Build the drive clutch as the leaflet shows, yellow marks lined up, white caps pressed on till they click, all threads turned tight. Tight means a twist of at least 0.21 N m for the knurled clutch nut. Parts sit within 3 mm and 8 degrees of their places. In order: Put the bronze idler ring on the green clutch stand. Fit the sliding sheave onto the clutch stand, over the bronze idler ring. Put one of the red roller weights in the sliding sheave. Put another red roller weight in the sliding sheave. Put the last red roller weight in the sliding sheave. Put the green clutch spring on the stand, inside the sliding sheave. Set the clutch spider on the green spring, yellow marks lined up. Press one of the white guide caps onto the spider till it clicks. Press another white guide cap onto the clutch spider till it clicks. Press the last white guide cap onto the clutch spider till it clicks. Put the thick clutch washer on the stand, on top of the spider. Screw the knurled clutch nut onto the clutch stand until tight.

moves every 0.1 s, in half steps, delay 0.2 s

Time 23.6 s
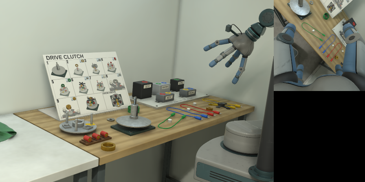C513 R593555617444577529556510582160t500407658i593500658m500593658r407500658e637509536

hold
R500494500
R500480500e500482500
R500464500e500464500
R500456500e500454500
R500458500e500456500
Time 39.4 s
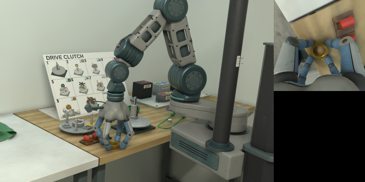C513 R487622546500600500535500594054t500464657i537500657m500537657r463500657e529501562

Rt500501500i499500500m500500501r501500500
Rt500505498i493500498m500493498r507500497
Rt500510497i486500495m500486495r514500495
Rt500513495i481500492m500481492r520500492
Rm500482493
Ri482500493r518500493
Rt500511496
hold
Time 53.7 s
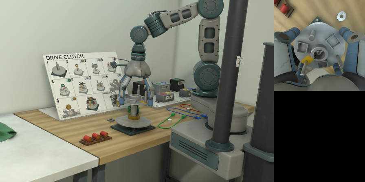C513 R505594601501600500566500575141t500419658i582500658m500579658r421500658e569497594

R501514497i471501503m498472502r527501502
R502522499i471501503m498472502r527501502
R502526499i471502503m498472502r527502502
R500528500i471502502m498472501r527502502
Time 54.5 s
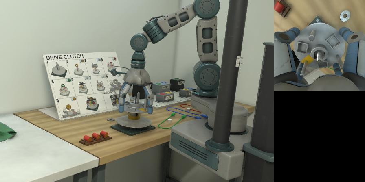C513 R505602600500600500566500575141t500419658i582500658m500579658r421500658e566497595

R500506500i471502502m498472501r527502502
Ri471502502m498472501r527502502
Ri471502503m498472502r527502502
Ri471502503m498472502r527502502
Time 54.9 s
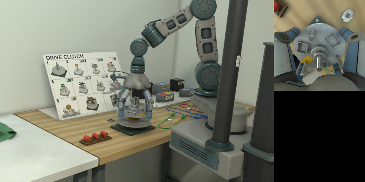C513 R505606600500600500566500575141t500419658i582500658m500579658r421500658e563498595

R502500499t500514502i478501503m498479502r520501502
Rt500505501i493500501m499493501r507500501
Rt500499500i501500500m500501500r499500500
Rt500497500i503500500m500503500r497500500
Rt500495500i505500500m500505500r495500500
Rt500494500i506500500m500508500r493500500
Rt500496500i503500500m500506500
hold
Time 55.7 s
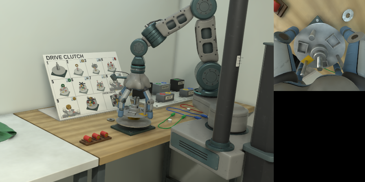C513 R506606600500600500566500575148t500415657i585500658m500582658r418500658e563498595

hold
hold
R498480501
R498456501
R500426500502498499500
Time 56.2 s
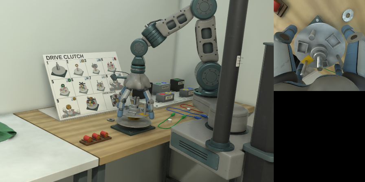C513 R506606600500600500566500575158t500411657i589500658m500589658r412500658e564498595

R498404496503494501500t500506500i494500500m500495500r505500500
R487394482504484509500t500512500i488500500m500489500r511500500
R474398464508472516500t500512500i489500500m500489500
R457424443508464516500t500512500i489500500m500489500r510500500
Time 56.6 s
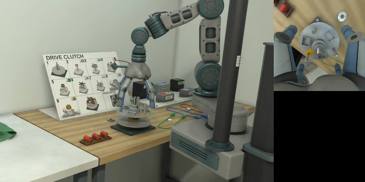C513 R505592600499600501565500576156t500413657i587500658m500588658r413500658e571497594

R443458427506460513500t500512500i489500500m500490500r510500500
R432504417505454506500t500512500i489500500m500490500r510500500
R430540414504450500500t500512500i489500500m500490500r510500500
R437572424500452491500t500512500i489500500m500490500r510500500
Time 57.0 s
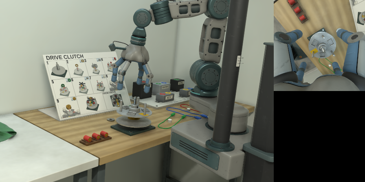C513 R497576590488599504545502589127t500429658i573500658m500574658r425500658e575496593

R448592438499456485500t500512500i489500500m500490500r510500500
R465602459498462481500t500512500i489500500m500489500r510500500
R479598475497470484500t500512500i489500500m500489500r511500500
R490578489496482491500t500512500i488500500m500489500r511500500
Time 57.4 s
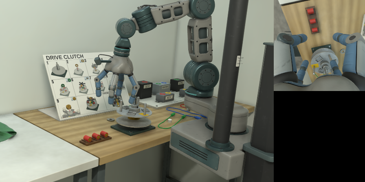C513 R484589574492600502513499599100t500444658i561500658m500563658r437500658e555498587

R498554496t500512500i488500500m500488500r512500500
R503526501t500505499i487500499m500487499r513500499
R501508502t500504499i494500499m500487499r513500499
Rt500502500i494500499m500494499r506500499
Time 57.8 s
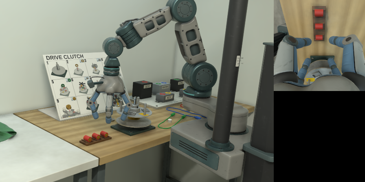C513 R481606570501600500498500600072t500459658i547500658m500550658r450500658e540502583

Ri496500500m500495500r505500500
Rt500502500i495500499m500497499r504500499
R500510500t500501500i498500500m500498500r503500500
R500530500t500504499i495500499m500495499r505500499
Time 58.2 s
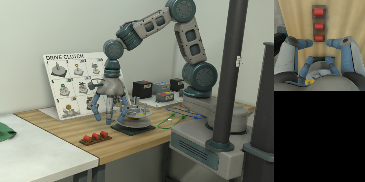C513 R481607570500600500498500600057t500463657i538500657m500539657r461500657e540502583

R502544499t500499500i500500501m500499500r500500501
R502546499m500500501
R500540500e482518500
R500532500
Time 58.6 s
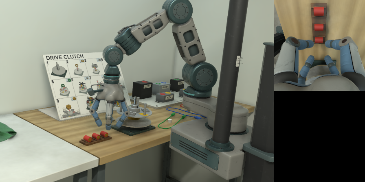C513 R481613570500600500498500600052t500464657i536500657m500536657r464500657e537503583

R501520502
hold
R500502500
Rt500505501i493500500m500493500r507500500
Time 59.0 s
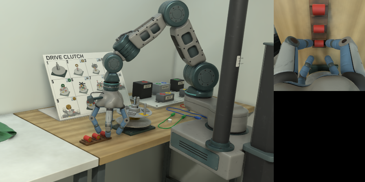C513 R481619570500600500498500600055t500463657i537500658m500537658r463500658e534506582

Rt500501500i497500499m500497499r503500499
Rt500504499i492500498m500492498r508500498
Rt500506500i495500500m500494500r506500500
Rt500504500m500496500r504500500
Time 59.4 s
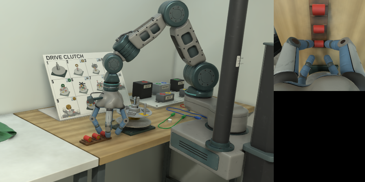C513 R481619570500600500498500600049t500465658i533500657m500533657r467500658e534506582

Rt500504501i497500501m500497501r504500501
Rt500501499i498500499m500499499r502500499
Rt500504498i494500497m500494497r506500497
Rt500506497i491500496m500492496r507500496
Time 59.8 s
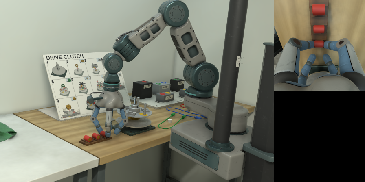C513 R481619570500600500498500600040t500469658i529500658m500528657r472500658e534506582

Rt500505498i492500497m500494498
Rt500505498i492500497m500496499r504500499
hold
hold
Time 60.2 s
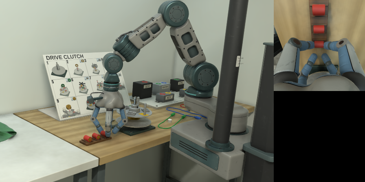C513 R481619570500600500498500600032t500470657i528500657m500521654r478500654e534506582

R500482500
R503460501
R506432504500504509500
R514414511502510519500
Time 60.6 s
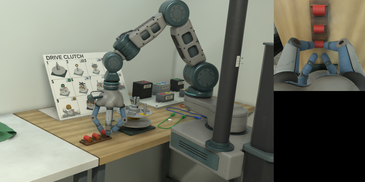C513 R481615570500600500498500600031t500470656i527500657m500520654r480500654e536505583

R532404525504516531500
R548406537505520538500
R563416550505524529500
R572428559505528515500
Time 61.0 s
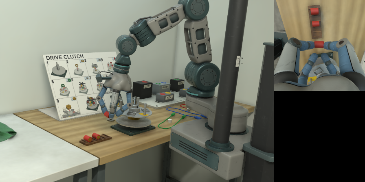C513 R485599574483599502507499600031t500470656i527500657m500520654r480500654e553499586

R576444566503530505500
R583458571500530500500
R587476576489526501500
R588496578478524504500
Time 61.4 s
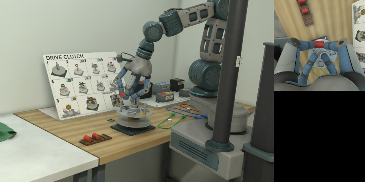C513 R501585587473596509527499596031t500470656i527500657m500520654r480500654e581497596

R582522574468518513500e600498468
R569542562465514519500e563486461
R547560539471510518500e516486482
R523570520482506513500e483490506
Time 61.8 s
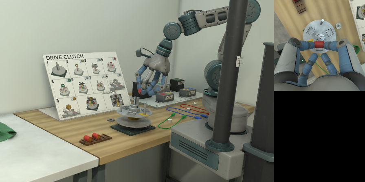C513 R520587603465594495541520589031t500470656i527500657m500520654r480500654e607498593

R508564507492502506500
R504546503
R500524500
hold
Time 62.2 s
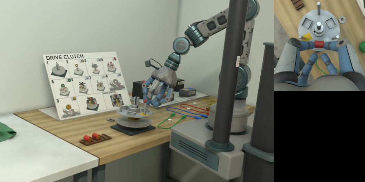C513 R523599605459591488542530586031t500470656i527500657m500520654r480500654e604497594

hold
R500500500
hold
hold
R498502501
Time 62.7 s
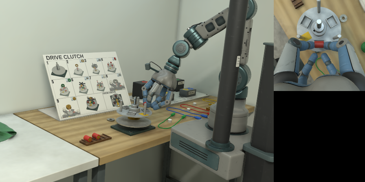C513 R523601605459591488542530586031t500470656i527500657m500520654r480500654e602497595

R497506499500498500500
R497512499
R500514500
R500514500
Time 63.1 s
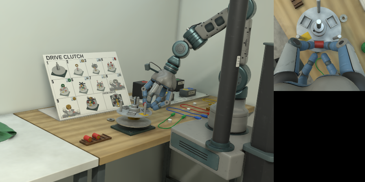C513 R522602605460591488542530586031t500470656i527500657m500520654r480500654e601497595

R500512500
R500506500
hold
hold
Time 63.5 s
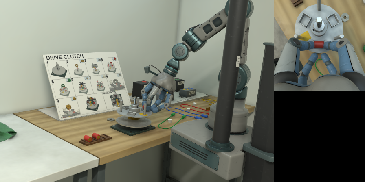C513 R522604605460591488541530586031t500470656i527500657m500520654r480500654e598497596

Rt500502500i496500499
Rt500499500i499500500
Rt500498500i502500500m500502500r498500500
Rt500498499i502500499m500503500r497500500
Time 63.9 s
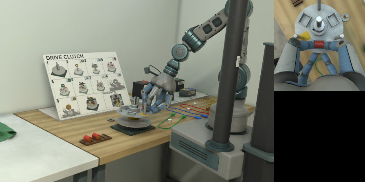C513 R522605605460591488541530586031t500470657i528500657m500520654r480500654e598497596

hold
Ri501500500
hold
hold
